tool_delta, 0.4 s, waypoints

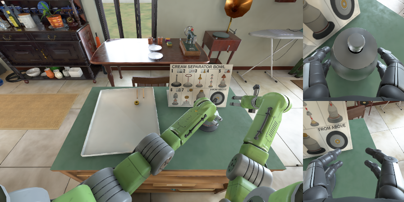R 529 540 513, 14 71 69, 98 0 -20, 59, tips 19 -38 146, 18 37 147, -18 37 147, -18 -38 146. L 351 617 469, 46 78 42, 68 0 -74, 116, tips 19 66 147, 18 -66 147, -18 -66 147, -18 66 146. Base. Camera 691, 0 72 70, 100 0 0

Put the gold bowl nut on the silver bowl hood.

R519479480501500499501t500500500i500500500m500500500r500500500 L521498466500500500501t500500500i500500500m500500500r500500501 B500500500
